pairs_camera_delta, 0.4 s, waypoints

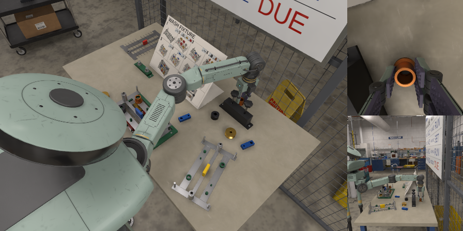R 344 -83 1201, 0 58 81, 92 -33 24, 27. Base. Camera 958, 0 -58 -81

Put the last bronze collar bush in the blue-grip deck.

position x=-18 y=-83 z=-125 rotation rx=+0.1 ry=+0.1 rz=+0.0 grip=-8 | base forward=+0 left=+0 turn_left=+0.0
